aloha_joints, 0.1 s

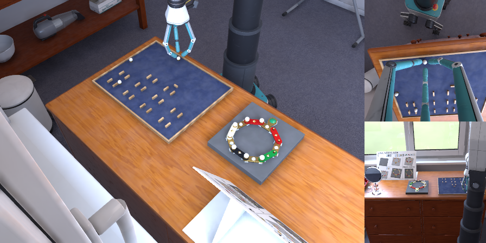R joints -58 26 6 139 18 -80 30, 96 -359 42, 0 0 -100, 97 -25 0, 20, tips 0 -17 199, 14 8 199, -14 8 200. Torso joints 548. Base. Camera 998 -736 837, -58 24 -78, 42 91 -3
[-1.011, 0.450, 0.105, 2.423, 0.323, -1.394, 0.526, 0.12, 0.000, -0.017, 0.199, 0.014, 0.008, 0.199, -0.014, 0.008, 0.200, 0.548, 0.000, 0.000, 0.000]

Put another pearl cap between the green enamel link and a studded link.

[-1.017, 0.461, 0.105, 2.418, 0.331, -1.379, 0.506, 0.12, 0.000, -0.017, 0.199, 0.015, 0.008, 0.199, -0.015, 0.008, 0.200, 0.548, 0.000, 0.000, 0.000]
